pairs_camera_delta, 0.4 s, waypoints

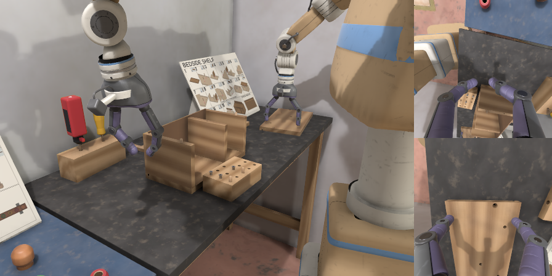R 297 -72 1271, 0 94 35, -89 -17 43, 109, tips 0 -63 146, 0 63 146. L -126 20 616, 13 86 50, -94 -6 35, 20, tips 0 19 146, 0 -18 147. Base. Camera 430, 0 -93 -36

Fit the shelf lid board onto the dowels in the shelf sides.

R: position x=+0 y=+21 z=+8 rotation rx=+0.1 ry=+0.0 rz=+0.1 thumb thumb_x=+0 thumb_y=+0 thumb_z=+0 index index_x=+0 index_y=+0 index_z=+0 | L: position x=+0 y=+0 z=+0 rotation rx=+0.4 ry=+0.0 rz=-0.1 grip=+1 thumb thumb_x=+0 thumb_y=+0 thumb_z=+0 index index_x=+0 index_y=+0 index_z=+0 | base forward=+0 left=+0 turn_left=+0.0
